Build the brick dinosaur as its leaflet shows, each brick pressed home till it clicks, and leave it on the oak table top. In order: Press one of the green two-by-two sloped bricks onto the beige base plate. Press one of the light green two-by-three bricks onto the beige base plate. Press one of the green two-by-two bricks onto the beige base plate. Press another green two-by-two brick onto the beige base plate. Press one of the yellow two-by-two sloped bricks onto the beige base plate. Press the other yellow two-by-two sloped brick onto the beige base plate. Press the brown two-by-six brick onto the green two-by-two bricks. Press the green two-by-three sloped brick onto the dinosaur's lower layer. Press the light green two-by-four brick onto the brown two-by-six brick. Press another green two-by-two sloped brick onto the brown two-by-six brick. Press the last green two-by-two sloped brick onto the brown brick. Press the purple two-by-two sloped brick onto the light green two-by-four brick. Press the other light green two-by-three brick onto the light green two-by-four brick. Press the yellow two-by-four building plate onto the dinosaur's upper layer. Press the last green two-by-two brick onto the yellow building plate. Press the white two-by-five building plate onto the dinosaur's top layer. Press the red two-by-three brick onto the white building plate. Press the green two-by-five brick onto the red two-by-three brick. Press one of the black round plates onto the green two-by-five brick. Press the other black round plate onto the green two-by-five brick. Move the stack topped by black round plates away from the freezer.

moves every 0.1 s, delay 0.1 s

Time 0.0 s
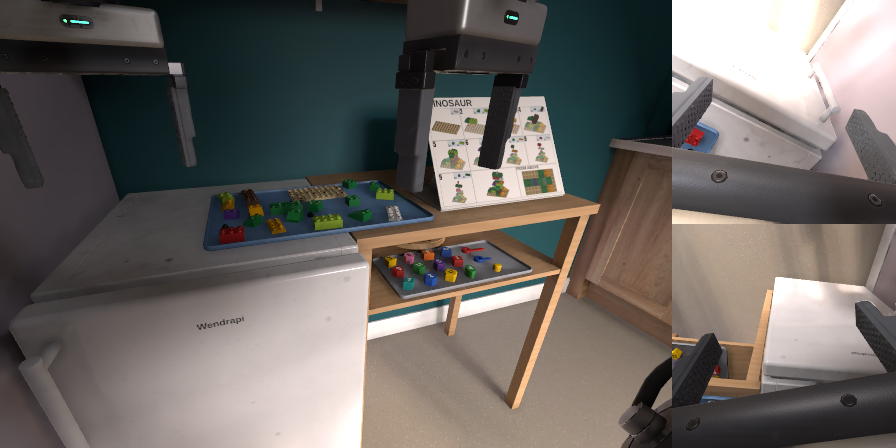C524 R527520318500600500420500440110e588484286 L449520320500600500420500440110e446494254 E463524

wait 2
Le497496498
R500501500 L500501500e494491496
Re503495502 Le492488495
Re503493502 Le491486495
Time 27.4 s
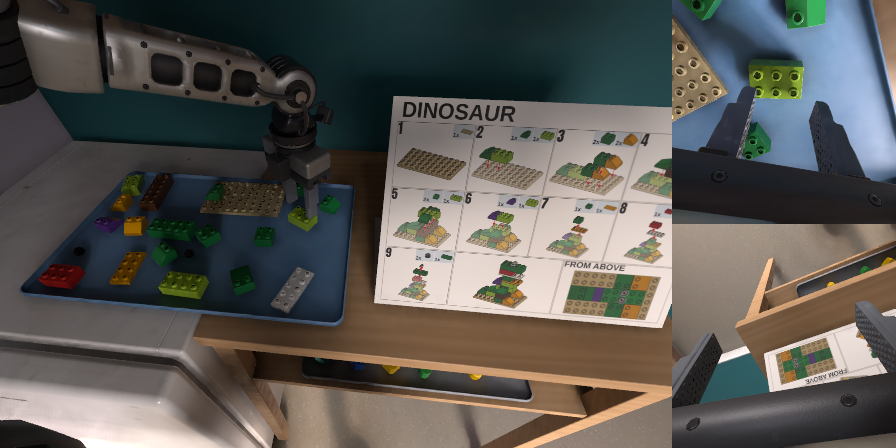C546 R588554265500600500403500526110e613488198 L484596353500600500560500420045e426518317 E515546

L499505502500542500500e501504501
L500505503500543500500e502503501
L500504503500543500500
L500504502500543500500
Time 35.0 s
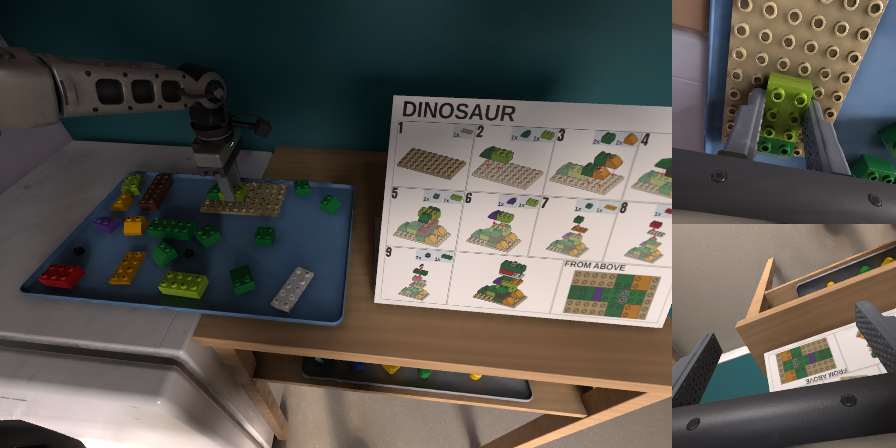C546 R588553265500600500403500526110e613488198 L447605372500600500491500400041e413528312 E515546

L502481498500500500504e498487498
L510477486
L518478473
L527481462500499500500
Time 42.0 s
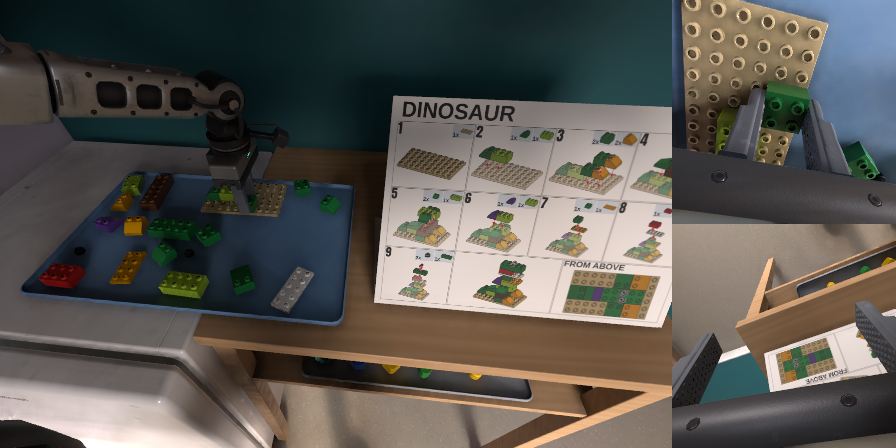C546 R588554265500600500403500526110e613488199 L456605364500600500491500400030e413525312 E515546

L500512499
L500511499
L500507499
L500502499
L500501499
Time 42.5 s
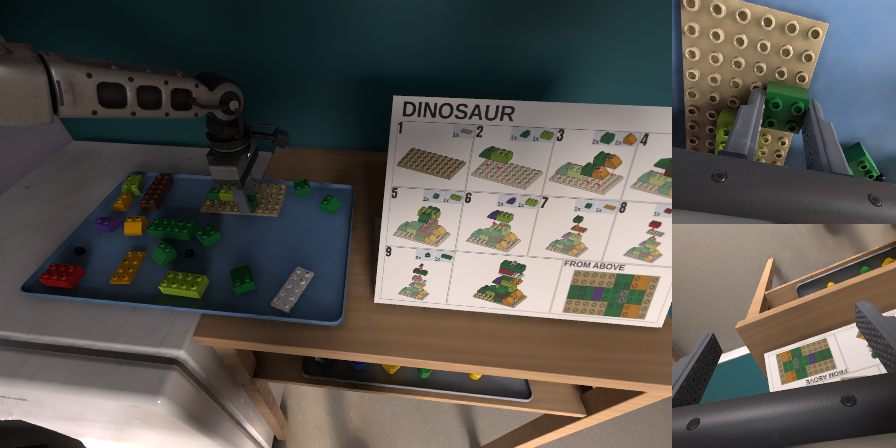C546 R588554265500600500403500526110e613488199 L456605364500600500492500400030e413525312 E515546

hold
hold
L500501500
L500501500500500500511
hold
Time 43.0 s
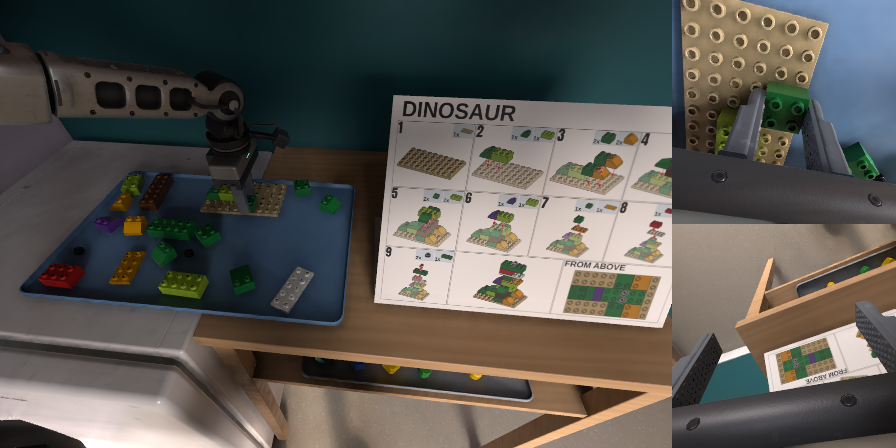C546 R588553265500600500403500526110e613488198 L456605364500600500491500400030e412525312 E515546

L500498500
L500489500
L499481499500498500503
L493477491500489500500
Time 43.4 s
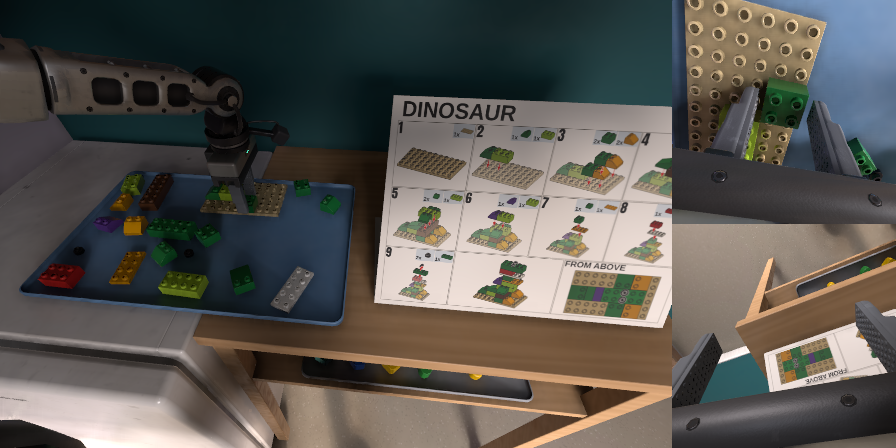C546 R588553265500600500403500526110e613488198 L456601363500600500493500400044e411523311 E515546

L487477482500478500500
L481481475500468500500
L478486471500463500500e471492477
L477489470499462500500e471495475
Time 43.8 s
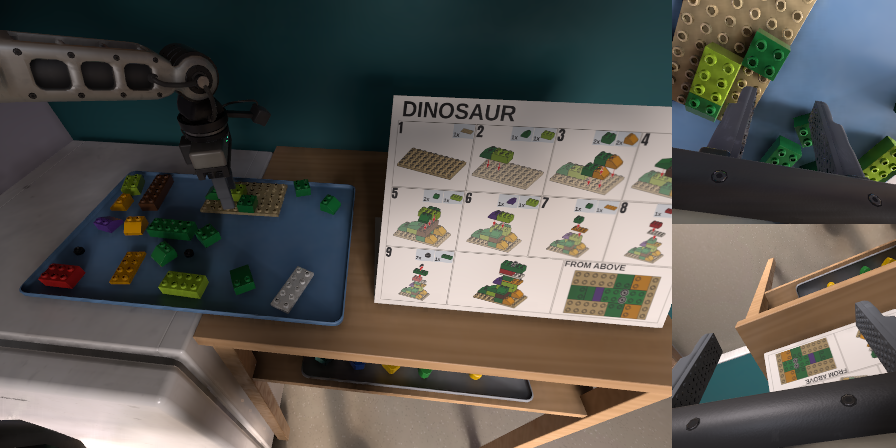C546 R588554265500600500403500526110e613488198 L450593355500600500527500404044e404520306 E515546

L479492471499463500500e473500475
L484503478500472500500e482502482
L491514487500483500500e491505491
L496514495
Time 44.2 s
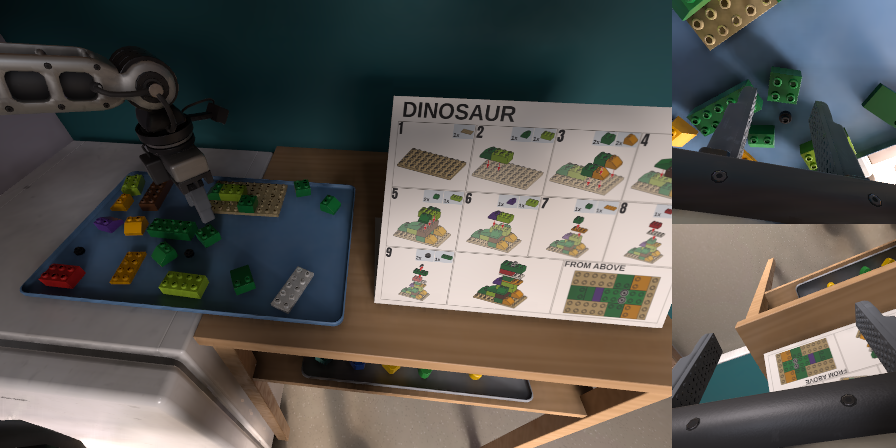C546 R588553265500600500403500526110e613488198 L442593344500600500569500428044e392520295 E515546

L499508499499498500500
L500503500
hold
hold
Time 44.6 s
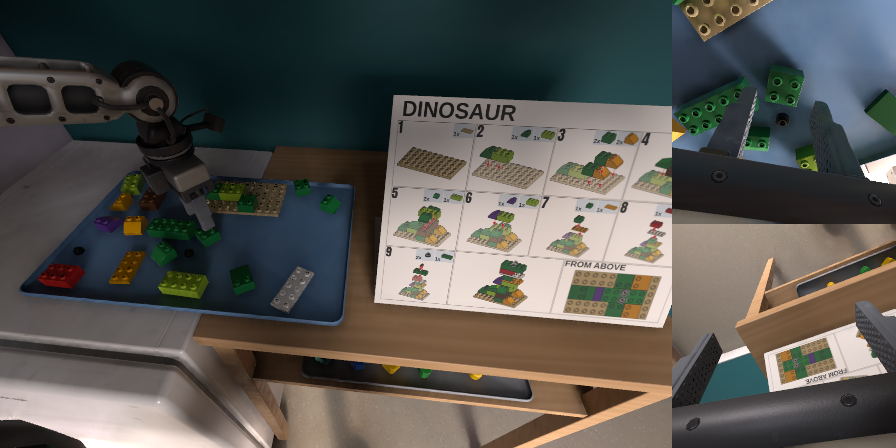C546 R588553265500600500403500526110e613488198 L441595344501600499570499429044e392521295 E515546

hold
L500510499500499501500
L500520498
L500524499e501511503
L500521500e501512503
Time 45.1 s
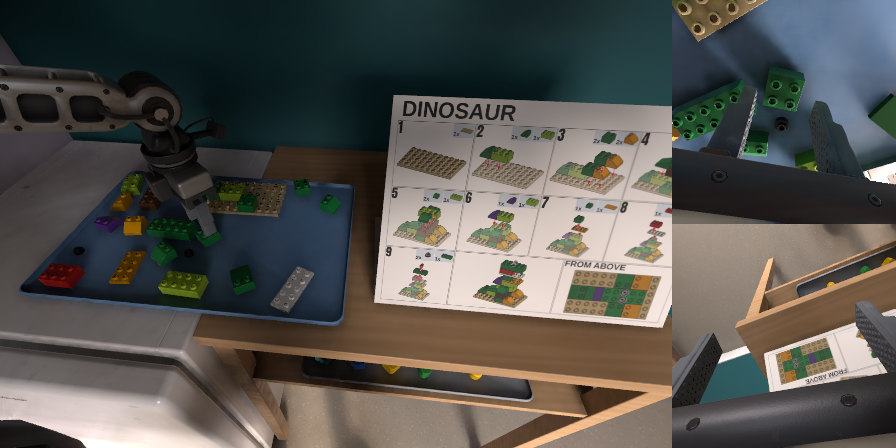C546 R588553265500600500403500526110e613488198 L441601343499600499571500430044e393523296 E515546

L500515500
L500507500
L500502500
hold
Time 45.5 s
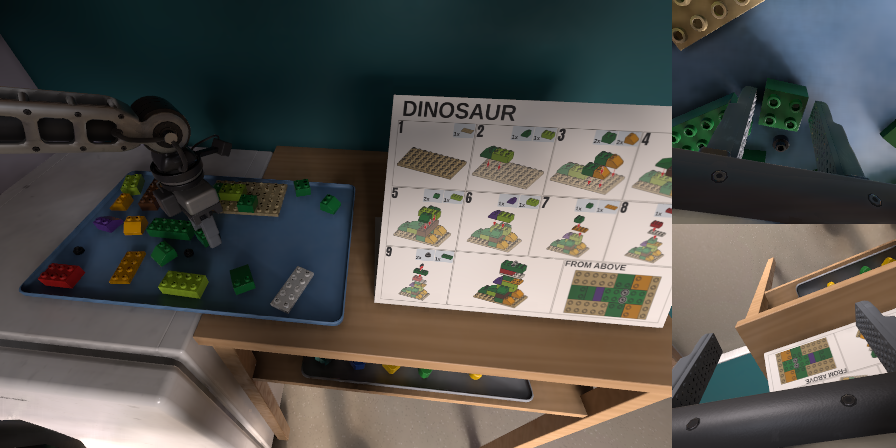C546 R588553265500600500403500526110e613488198 L441606343500600499571500430044e393525297 E515546

L500500500500499500460
L500500500500499500460
L500500500500500500461
hold
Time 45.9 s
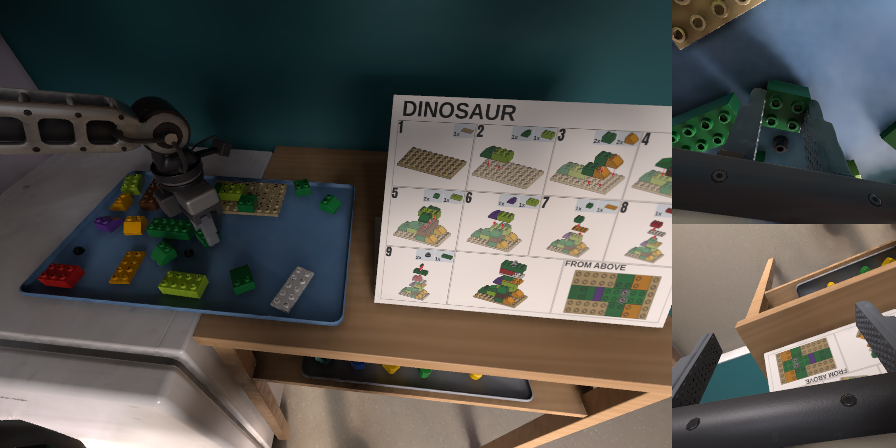C546 R588553265500600500403500526110e613488198 L441606343500600499571500430030e393525297 E515546

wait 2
L500487500
L501475503500499500500
L508472517500491500500
L515477533500482500500
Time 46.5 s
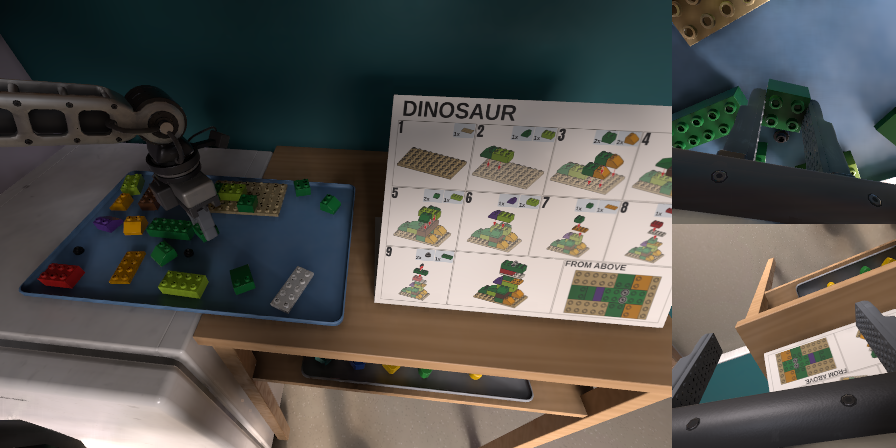C546 R588553265500600500403500526110e613488198 L442601344500600500572500430030e392524296 E515546

L521484547500475500500
L524490555501470500500
L526492557501469500500e553497534
L525495554501470500500
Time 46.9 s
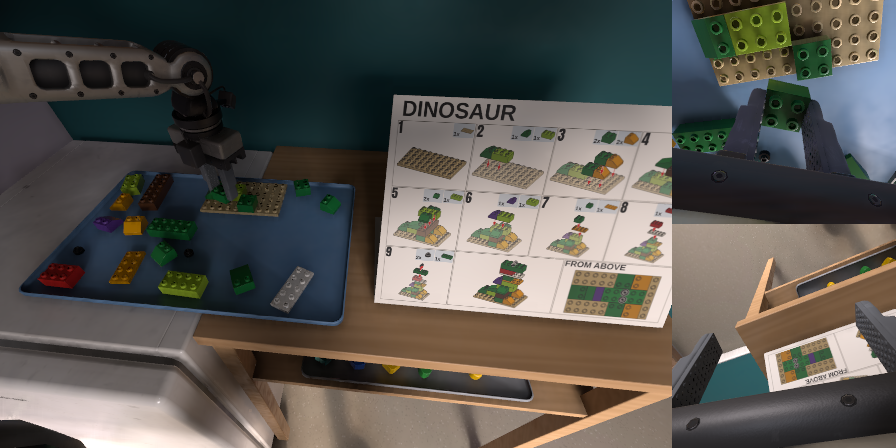C546 R588553265500600500403500526110e613488198 L451593365500600499593500464030e412521311 E515546

L518506539501478501500
L509517522501488501500
L503516510501495500500
L500508504
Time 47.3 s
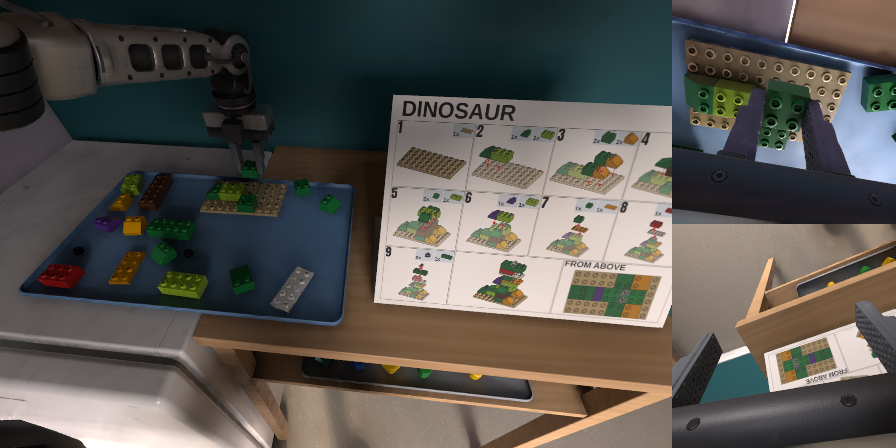C546 R588553265500600500403500526110e613488198 L457595379499600499599501490030e424524317 E515546

L499503501
hold
hold
hold
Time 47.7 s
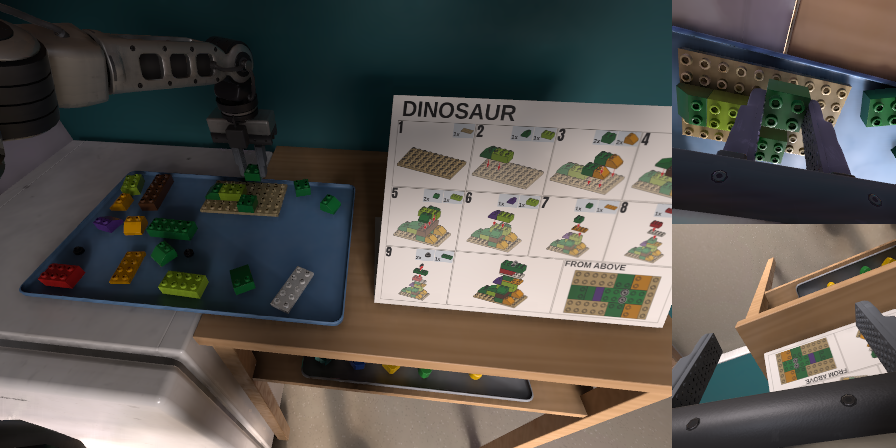C546 R588553265500600500403500526110e613488198 L457597380500600500600500491030e426526317 E515546

L500507499
L500514499
L500515499
L499510499
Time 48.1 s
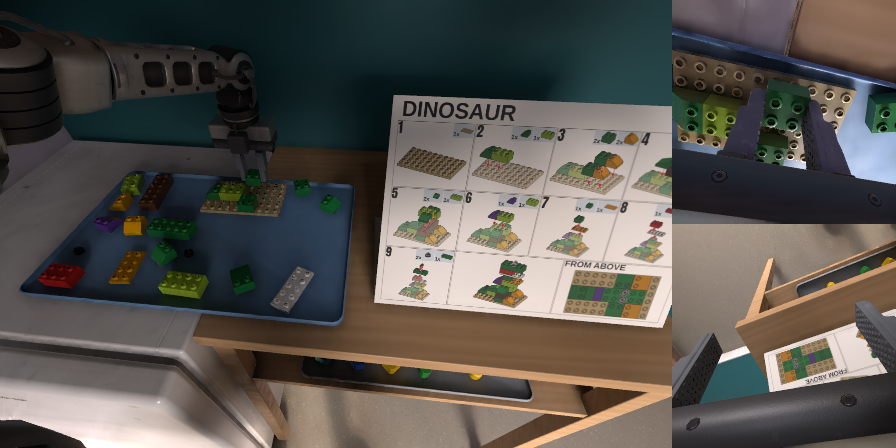C546 R588553265500600500403500526110e613488198 L457601379500600500600500491030e426527317 E515546

L499506500
L500505500
L501507500
L501510500
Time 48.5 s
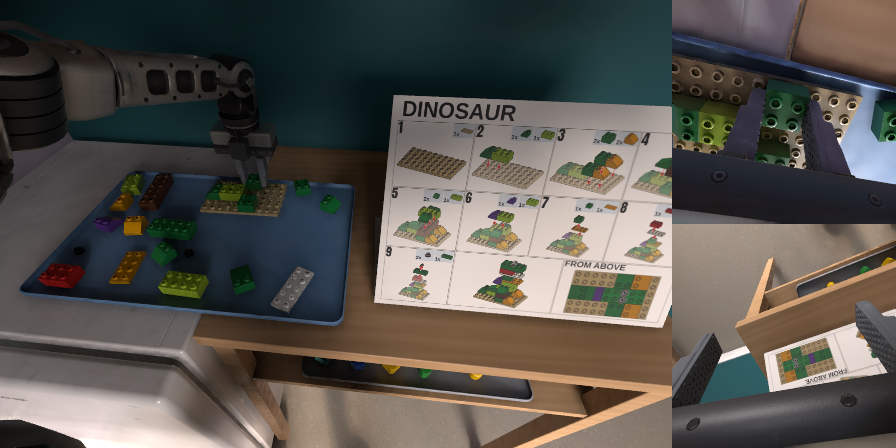C546 R588553265500600500403500526110e613488198 L457603380500600500600500491030e426529318 E515546

L500513500
L500516500
hold
hold
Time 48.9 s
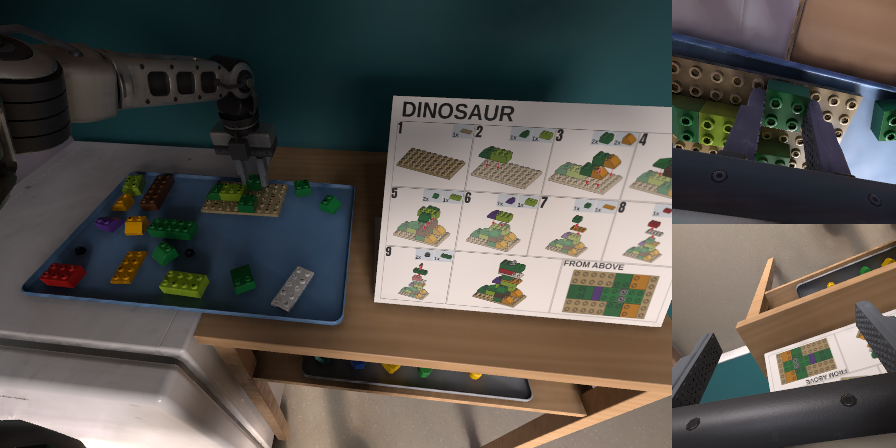C545 R588554266500600500403500526110e613488199 L457603380501600500600499491030e426529319 E515546

L500511499
L500507499
L501506499
hold
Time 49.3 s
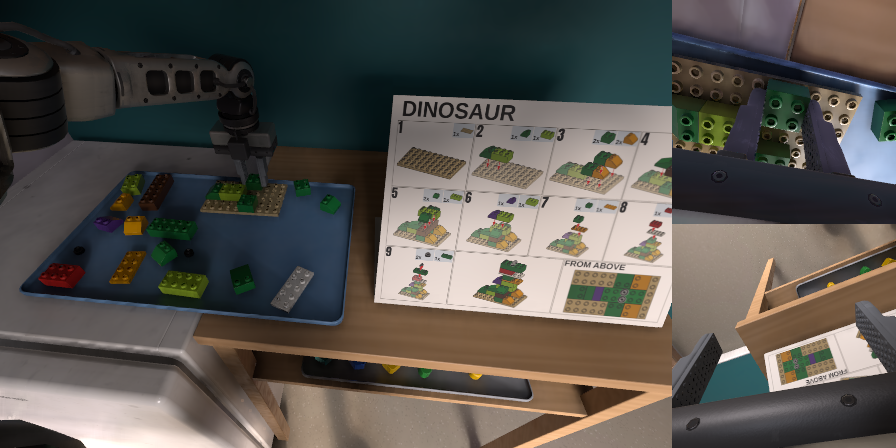C546 R588554265500600500403500526110e613488199 L457603380500600500600500491030e426529318 E515546

hold
hold
L501501500
L501497500
hold
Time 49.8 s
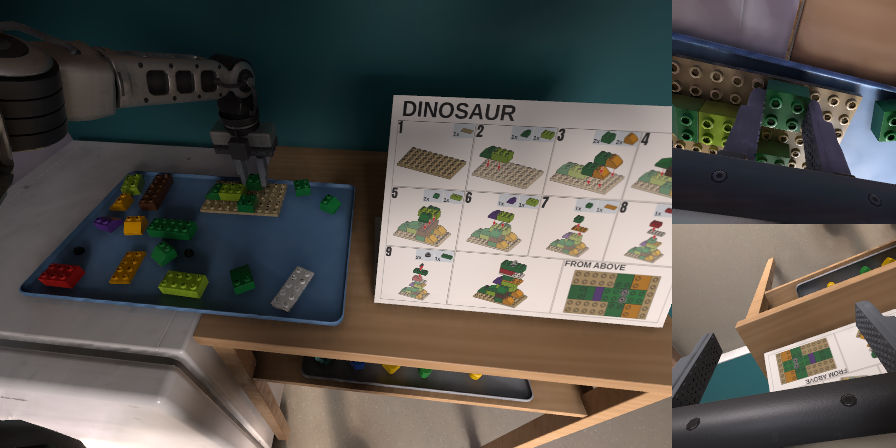C546 R588553265500600500403500526110e613488198 L457603379500600500600500491030e426528317 E515546

hold
L500502499
L500505500
L500508500
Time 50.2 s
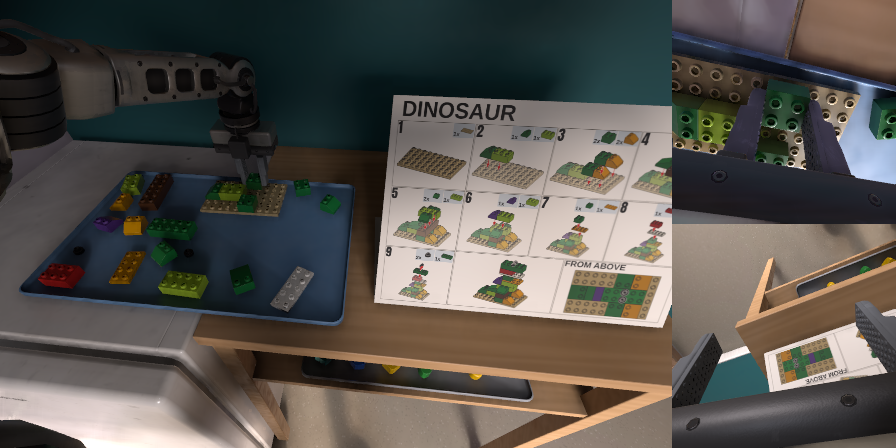C546 R588553265500600500403500526110e613488198 L457603379500600500600500491030e426529318 E515546

L500509500
L500512500
L500513500
L500512500
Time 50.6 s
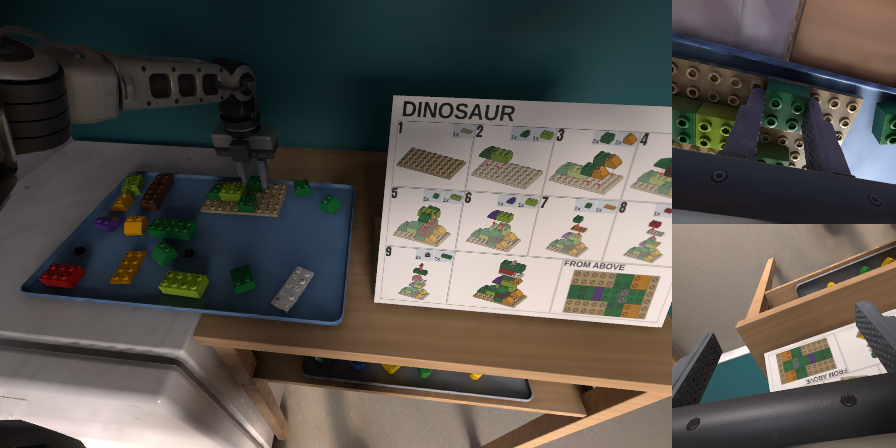C546 R588553265500600500403500526110e613488199 L457604380500600500600500491030e426530318 E515546

L500511500
L500507500
L500502500
hold
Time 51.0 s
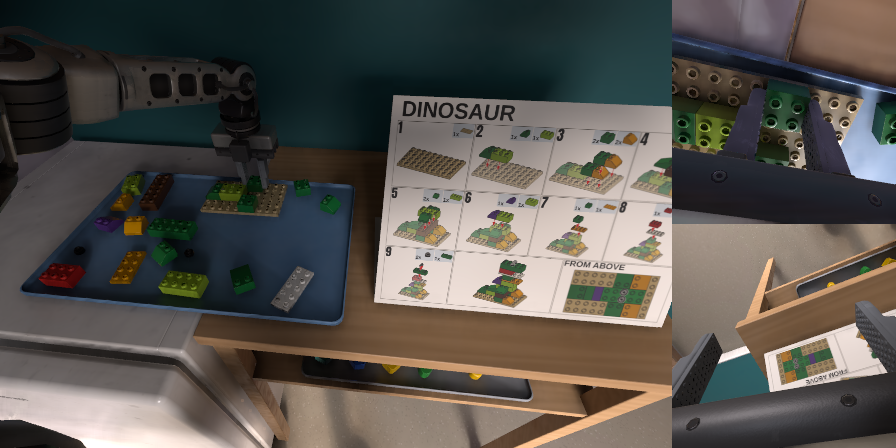C546 R588554265500600500403500526110e613488199 L457604380500600500600500491030e426530318 E515546

L500501500
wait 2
L500501500500500500511
L500498500
L500490500
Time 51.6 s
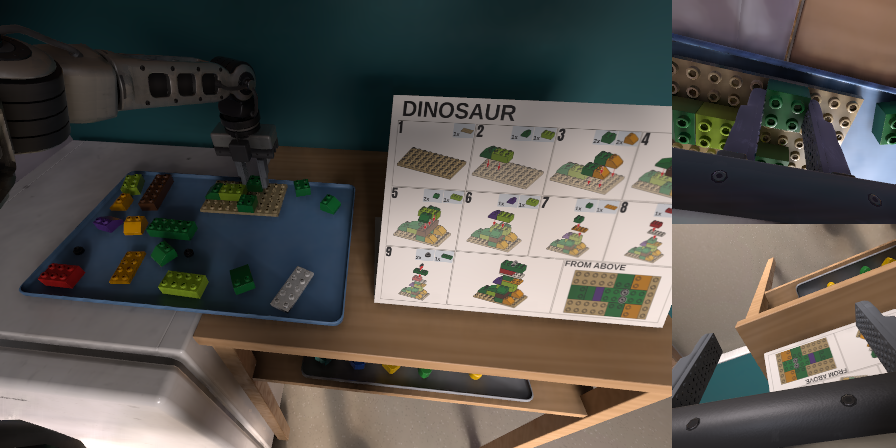C546 R588553265500600500403500526110e613488198 L457604379500600500600500491041e426529318 E515546

L498482499500500500504
L486479492500499500500
L472480485500498500500
L459485478500497500500
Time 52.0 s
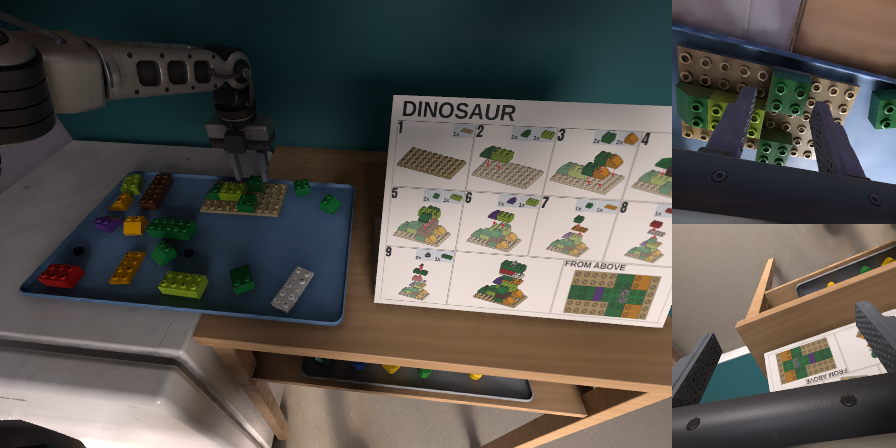C546 R588553265500600500403500526110e612488198 L453597377500600500600500492045e418524314 E515546

L452490473500496500500
L449493471499496500500e454492469
L449493471499496500500
L449493472499496500500
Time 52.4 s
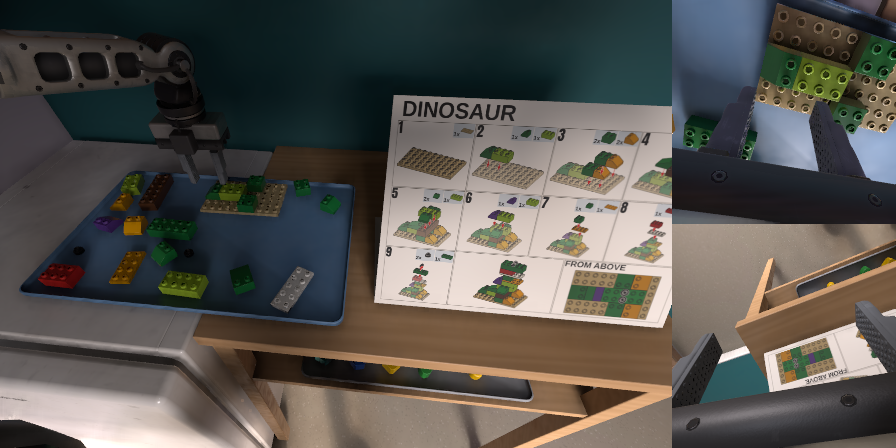C546 R588554265500600500403500526110e613488198 L433593366500600500600500497045e398521302 E515546

L449493472500496500500
L450494472500497500500
L455497474499497500500
L469506482
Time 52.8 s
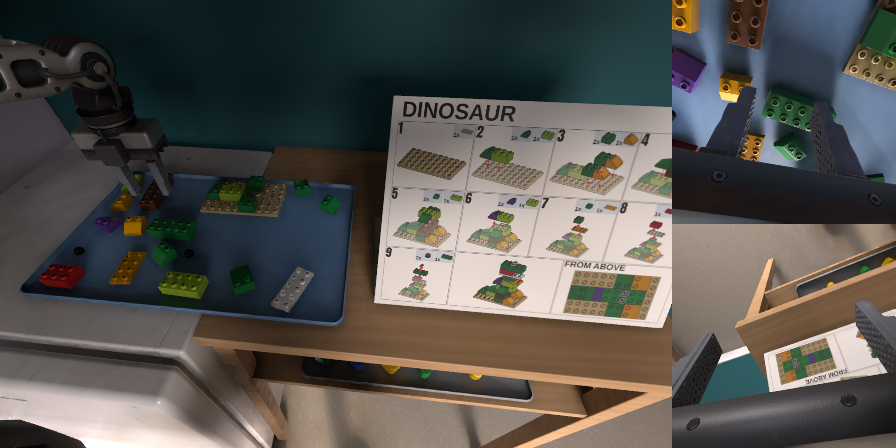C546 R588554265500600500403500526110e613488198 L414590355500600500600500502045e387523289 E515546

L483515490500499501500
L493515496500499501500
L498509499
hold
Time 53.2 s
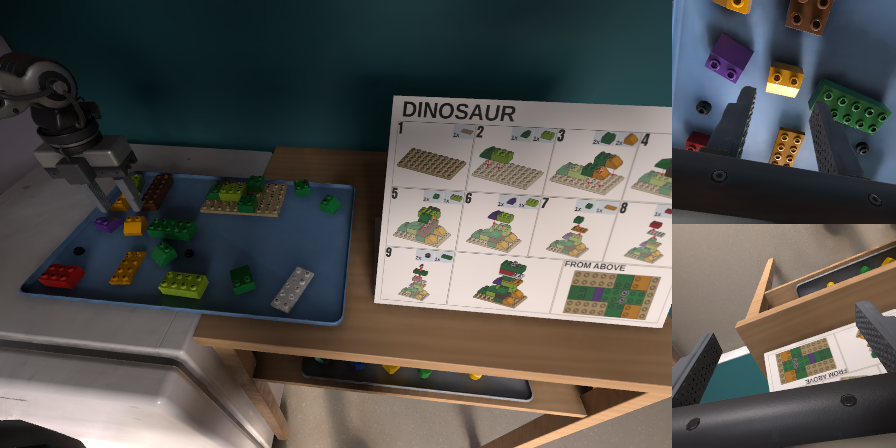C546 R588554265500600500403500526110e613488198 L405595350500600500600500505045e382527283 E515546

hold
hold
L500510500
L500520500
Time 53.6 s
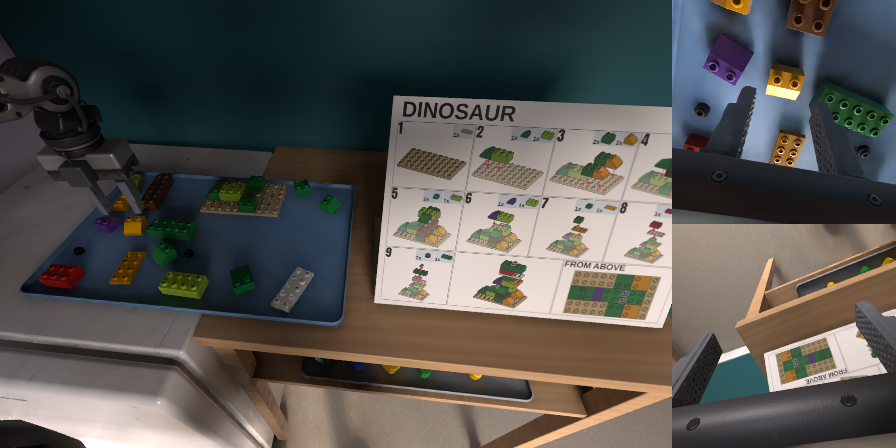C546 R588554265500600500403500526110e613488198 L405596350500600500600500505045e383527283 E515546

L500524501
L500521501500501499500
L500514500
L500507500
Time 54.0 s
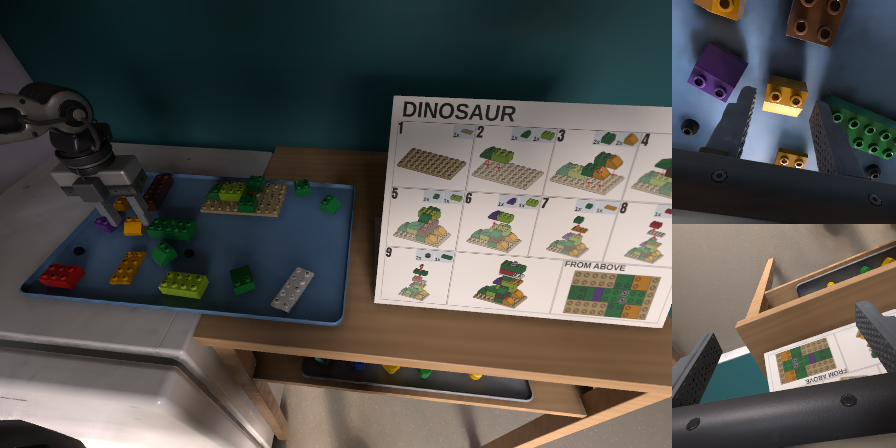C546 R588554265500600500403500526110e613488198 L405605350500600499600500504045e384528285 E515546

L500503500
hold
hold
L500500500500499500460
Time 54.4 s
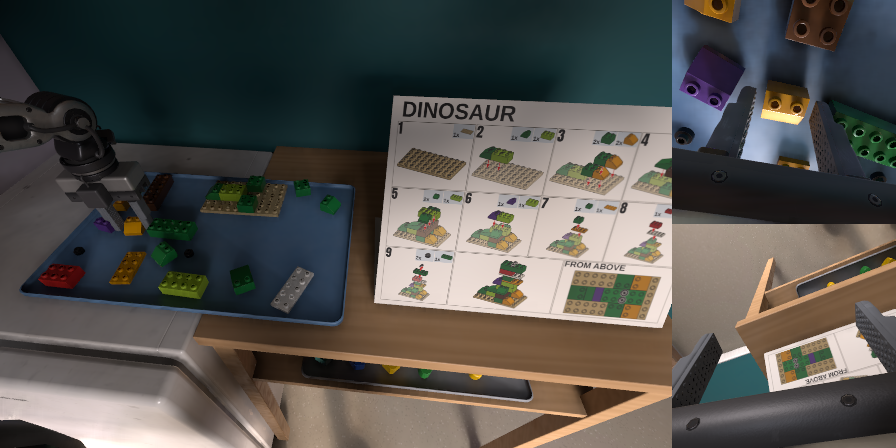C546 R588554265500600500403500526110e613488198 L405606350500600500600500504045e384528285 E515546

L500500500500500500460
L500500500500500500460
L500500500500500500490
L500500500500500500490
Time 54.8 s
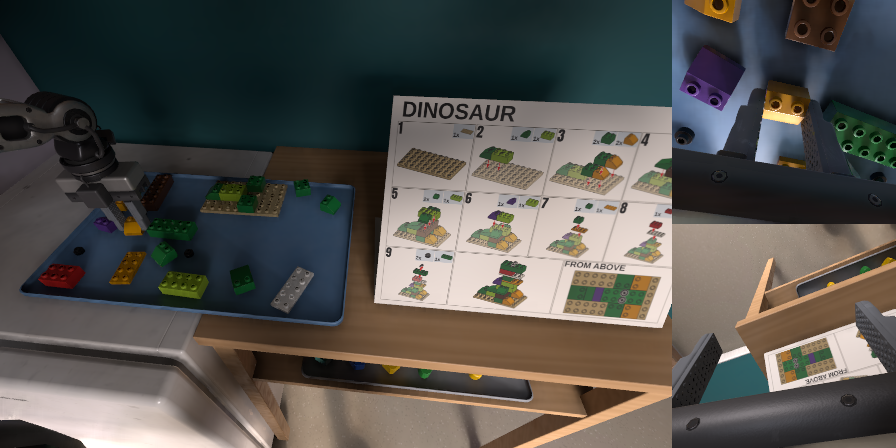C546 R588554265500600500403500526110e613488198 L405606350500600500600500505030e384528285 E515546

L500500500500500500490
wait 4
L500487500
L503475500500498500500
L516473503500489500500
L532480507500478500500
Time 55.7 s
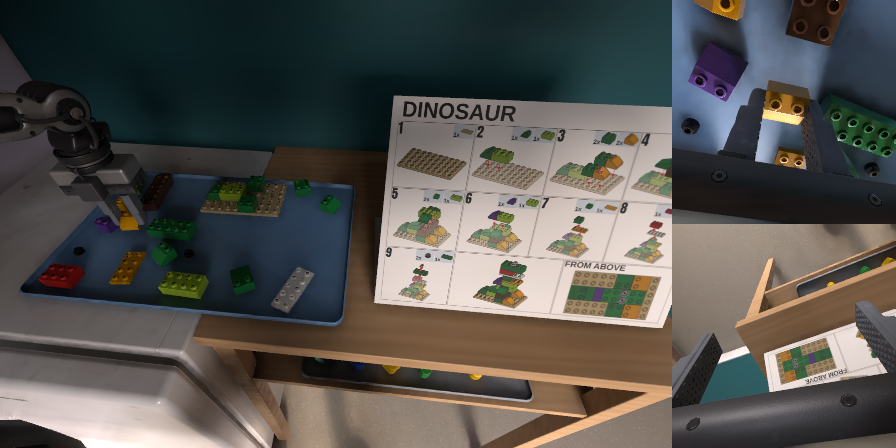C546 R588554265500600500403500526110e613488198 L406600350500600500600500508030e383527284 E515546

L547487511500468500500
L554492512500463500500
L557495512500461500500
L557495512500460500500
